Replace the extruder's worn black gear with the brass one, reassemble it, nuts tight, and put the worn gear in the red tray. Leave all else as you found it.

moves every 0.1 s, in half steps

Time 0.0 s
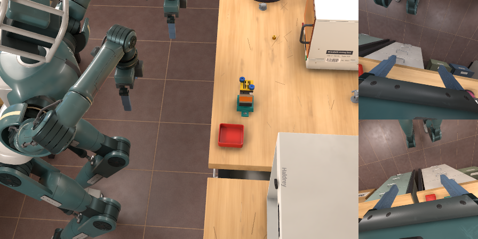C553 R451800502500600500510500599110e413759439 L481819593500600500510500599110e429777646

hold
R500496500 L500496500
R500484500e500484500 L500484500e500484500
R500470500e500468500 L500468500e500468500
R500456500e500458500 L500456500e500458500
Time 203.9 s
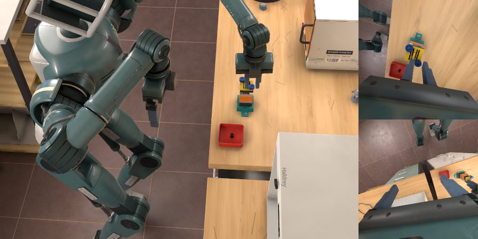C553 R475771465500600500521500598110e426741414 L543832533500600500600500501022e504762596

hold
hold
L500500500500506500491
L500500500500518500500
L500500500500556500500
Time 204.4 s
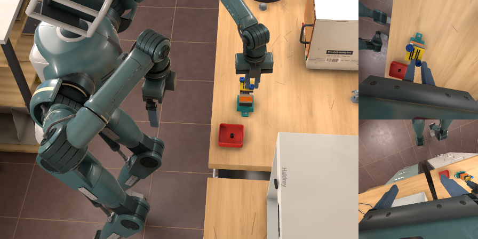C553 R475771465500600500521500598110e426741414 L543832533500600500600500500016e504761596

L500500500500592500500
L500500500500610500500
L500500500500612500495
L500500500500612500500
L500500500500612500500
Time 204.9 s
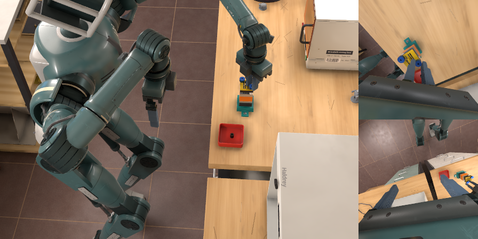C553 R475771465500600500521500598110e426741414 L543832533500600500556500417016e505766598

L500500500500614500500
L500500500500614500500e502508502
L500500500500614500500
L500500498500612500500
L500500498500612500500
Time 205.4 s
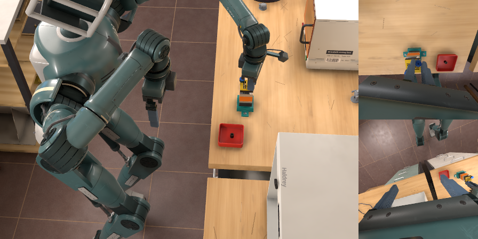C553 R475771465500600500521500598110e426741414 L543832533500600500456500410016e505769598

L500500498500614500500
L500500498500614500500
L500500498500612500500
L500500498498612500500e500504504
L500500498498614500500
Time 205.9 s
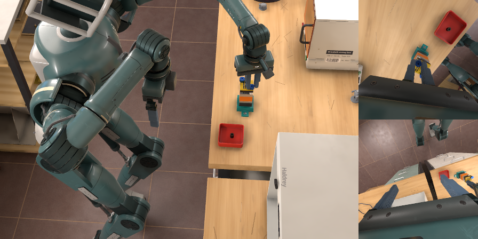C553 R475771465500600500521500598110e426741414 L543832534500600501401500483016e506772599

L500500498500614500500
L500500498500612500500
L500500498500612500500
L500500498500612500500
L500500498500614500500
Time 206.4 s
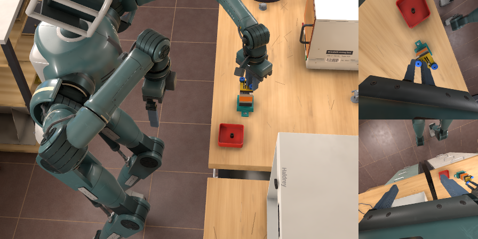C553 R475771465500600500521500598110e426741414 L543832534500600500444500583016e506775599

L500500498500614500500
L500500498500612500500e500502500
L500500498500612500500
L500500498500612500500
L500500498500606500500
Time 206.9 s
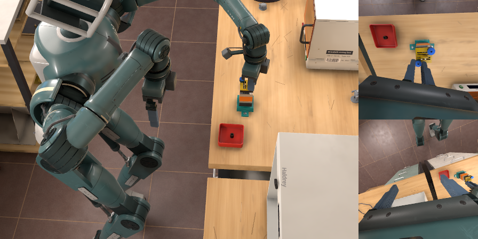C553 R475771465500600500521500598110e426741414 L543832533500600500534500594016e507777600

L500500498500568500500
L500500498500524500510
L500500498500498500506
L500500498500482500500
L500500500500444500500
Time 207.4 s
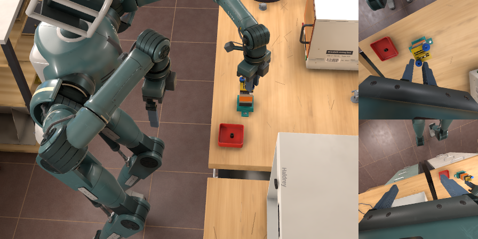C553 R475771465500600500521500598110e426741414 L543832533500600500564500576022e507777599

L500498502500408500500e498486500
L500498502500390500500
L500500500500388500500
L500502500500386500500
L500500500500386500500
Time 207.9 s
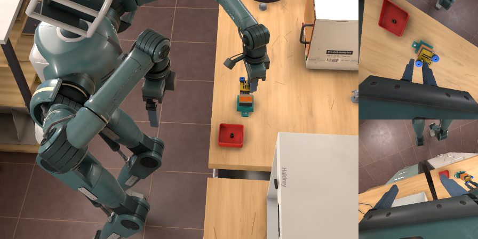C553 R475771465500600500521500598110e426741414 L543832533500600500474500597022e506775599

L500500500500388500500
L500500500500388500500
L500500500500386500500e498488498
L500500500500386500500
L500500500500386500500
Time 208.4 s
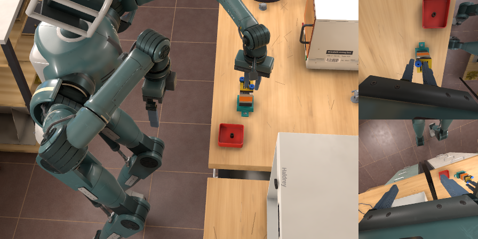C553 R475771465500600500521500598110e426741414 L543832533500600501407500536022e506773599

L500500500498388500500
L500500502500388500500
L500500502500388500500e498484496
L500500500500386500500
L500500500500388500500
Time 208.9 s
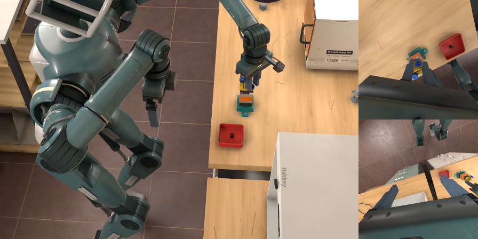C553 R475771465500600500521500598110e426741414 L543832533500600500429500429022e506770599

L500500500500388500500
L500500500500388500500
L500500500500386500500
L500500500500386500500e496482494
L500500500500388500500
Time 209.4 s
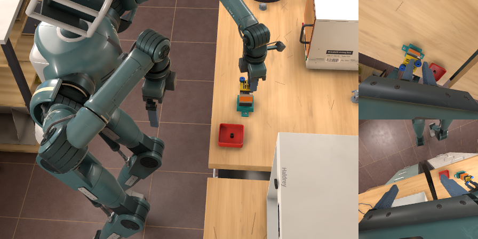C553 R475771465500600500521500598110e426741414 L543832533500600500515500401022e505767598

L500500500500388500500
L500500500500386500500
L500500500500386500500
L500500500500388500500
L498500500500396500500
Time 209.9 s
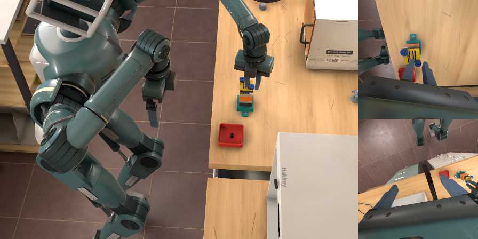C553 R475771465500600500521500598110e426741414 L543832533500600500596500474022e504763597

L500500500500434500500
L500498500500474500500
hold
hold
L500500500500508502490
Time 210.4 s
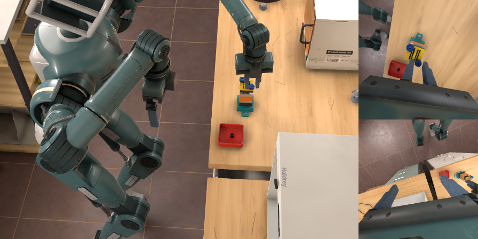C553 R475771465500600500521500598110e426741414 L543832533501600500600499503022e504762596

L500500500500520500500
L500502500500556500500
L500502500500592500500e504510502
L500502500500610500495
L500502500500612500500
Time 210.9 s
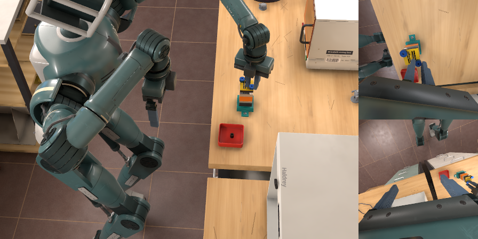C553 R475771465500600500521500598110e426741414 L543832533500600500584500446016e504764597

L500502500500612500500
L500500500500612500500
L500500500500614500500
L500500500500614500500
L500500498500612500500e502508500
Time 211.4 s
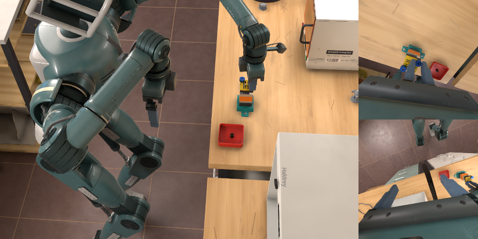C553 R475771465500600500521500598110e426741414 L543832533500600500506500400016e505769598

L500500498500612500500
L500500498500614500500
L500500500500614500500
L500500500500612500500
L500500498500612500500
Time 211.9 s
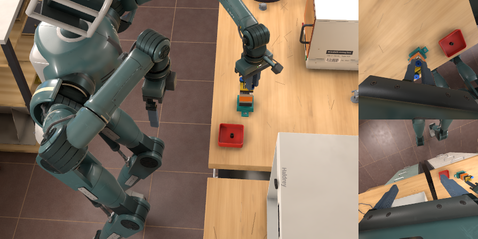C553 R475771465500600500521500598110e426741414 L543832533500600500417500445016e506771599

L500500498500612500500e502506498
L500500498500614500500
L500500498500614500500
L500500498500612502500
L500500498500612502500
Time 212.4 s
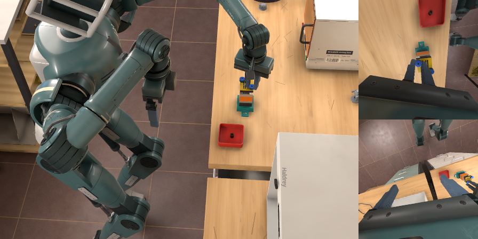C553 R475771465500600500521500598110e426741414 L543832533500600501415500553016e506774599

L500500498500614500500
L500500498498614500500e500500502
L500500498498614500500
L500500498500612500500
L500500498500612500500
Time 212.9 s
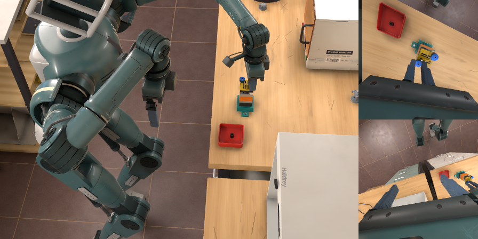C553 R475771465500600500521500598110e426741414 L543832533500600500494500600016e506775600

L500500498500612500500
L500500498500606500500
L500500498500568500500
L500500498500524500510
L500500498500498500506
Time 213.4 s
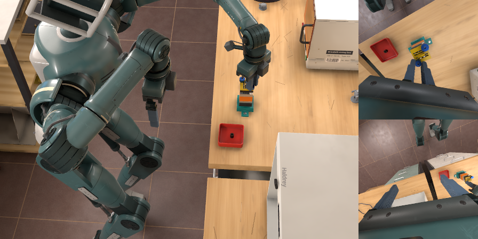C553 R475771465500600500521500598110e426741414 L543832533500600500569500573017e507777600

L500500498500482500500
L500500500500444500500
L500500500500408500500
L500500500500390500500e498488500
L500500502500386500500
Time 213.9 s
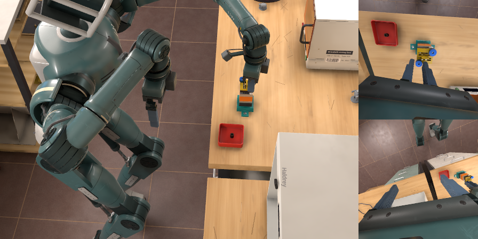C553 R475771465500600500521500598110e426741414 L543832533500600500516500599022e507776599

L500500502500386500500
L500500500498388500500
L502500500500388500500
L500500500500386500500
L500500500500386500500e498486498
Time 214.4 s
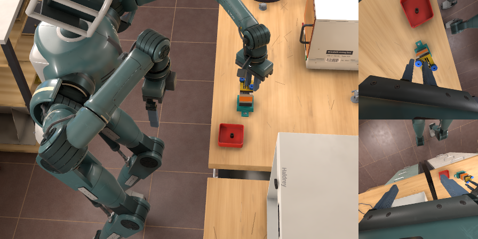C553 R475771465500600500521500598110e426741414 L543832533500600500422500563022e506775599

L500500500500388500500
L500500500500388500500
L500500500500388500500
L500500500500386500500
L500500500500386500500
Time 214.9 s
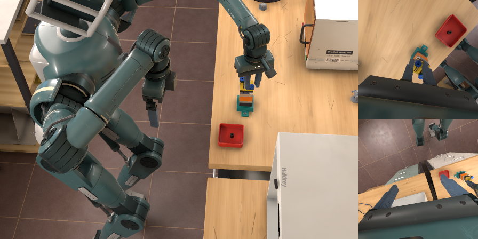C553 R475771465500600500521500598110e426741414 L543832533500600500406500465022e506772599

L500500500500388500500e496484498
L500500500500388500500
L500498500500388500500
L500500500500388500500
L500500500500386500500
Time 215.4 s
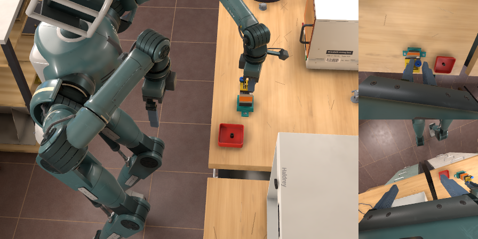C553 R475771465500600500521500598110e426741414 L543832533500600500484500401022e505769598

L500500500500386500500
L500500500500388500500e496482494
L500500500500388500500
L500500500500386500500
L498500500500386500500
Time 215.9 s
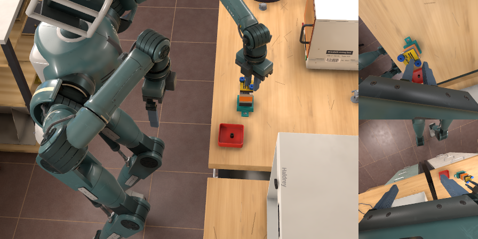C553 R475771465500600500521500598110e426741414 L543832533500600500578500437022e504765597

L500500500500388500500
L500500500500396500500
L500500502500434500500
L500500500500476500500
hold
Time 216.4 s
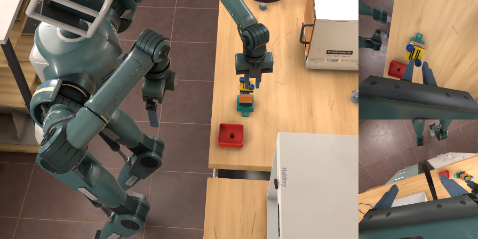C553 R475771465500600500521500598110e426741414 L543832533501600500600499503022e504762596

hold
L500500500500506500490
L500500500500520500500
L500500500500556500500
L500500500500592500500
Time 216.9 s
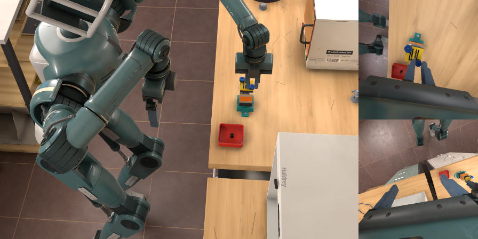C553 R475771465500600500521500598110e426741414 L543832533500600500599500483016e504763597

L500500500500608500500
L500500500500612500495e504510502
L500500500500612500500
L500500500500612500500
L500500500500614500500
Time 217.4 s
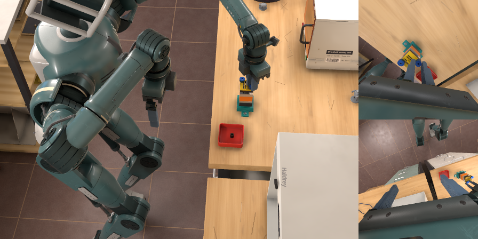C553 R475771465500600500521500598110e426741414 L543832533500600500537500407016e505767598

L500500500500614500500
L500500500500614500500
L500500498500612500500
L500500498500612500500e502506498
L500500498500614500500
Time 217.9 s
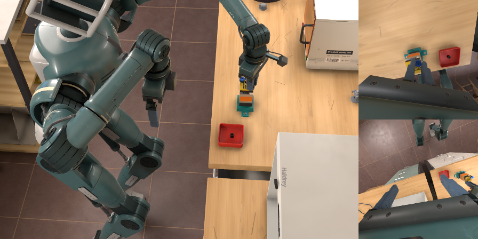C553 R475771466500600500521500598110e426741414 L543832533500600500438500421016e506770598

L500500498500614500500
L500500498500612500500
L500500498498612500500
L500500498498614500500
L500500498500614500500
